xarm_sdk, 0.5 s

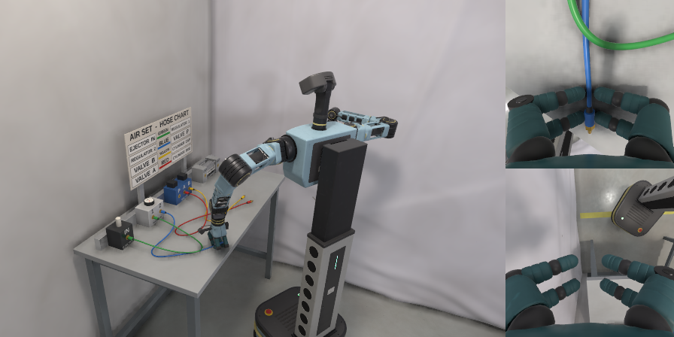R 318 -412 239, 0 0 -100, -50 87 0, 26, tips 19 -21 109, 19 22 109, -19 21 109, -19 -21 109. L 151 455 -9, 1 0 -100, 99 -16 1, 9, tips 18 12 107, 19 -13 107, -19 -14 107, -19 13 107. Base. Camera -932 1106 971, 72 -55 -42, -59 -81 4
right.set_servo_cartesian([317.8, -411.7, 239.5, 179.9, 0.1, -150.2])
right.set_gripper_position(200)
right.move_thumb(18.6, -20.9, 109.2)
right.move_index(18.6, 21.5, 109.2)
right.move_middle(-18.6, 21.1, 109.0)
right.move_ring(-18.6, -20.8, 109.1)
left.set_servo_cartesian([151.4, 455.5, -9.2, 179.6, -0.2, 81.0])
left.set_gripper_position(69)
left.move_thumb(18.3, 12.5, 107.5)
left.move_index(18.6, -12.9, 107.4)
left.move_middle(-18.6, -13.5, 107.3)
left.move_ring(-18.6, 13.4, 107.5)
base.move(0.0, 0.0, 0.0)

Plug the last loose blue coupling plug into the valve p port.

right.set_servo_cartesian([317.9, -410.7, 240.1, 179.9, 0.1, -150.2])
right.set_gripper_position(201)
right.move_thumb(18.6, -21.6, 109.4)
right.move_index(18.6, 21.5, 109.3)
right.move_middle(-18.6, 21.0, 109.1)
right.move_ring(-18.6, -20.7, 109.2)
left.set_servo_cartesian([150.2, 456.4, -15.6, 179.8, -0.1, 81.1])
left.set_gripper_position(0)
left.move_thumb(19.0, 6.1, 109.5)
left.move_index(18.6, -6.3, 109.6)
left.move_middle(-18.6, -15.3, 109.4)
left.move_ring(-18.6, 15.4, 109.5)
base.move(0.2, 0.1, 0.0)
